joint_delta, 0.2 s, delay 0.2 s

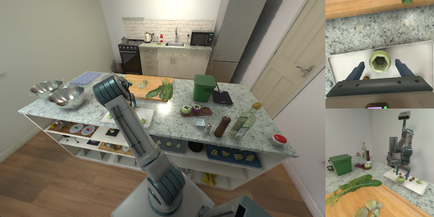R joints -1 44 -28 79 16 54 31, 659 -195 67, 9 -15 -99, -84 -54 1, 90. Torso joints 529. Base. Head -45 42. Camera -17 91 638, 53 -52 -67, -70 -71 0

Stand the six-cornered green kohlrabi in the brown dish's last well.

R505523508515506463496500 B500500500
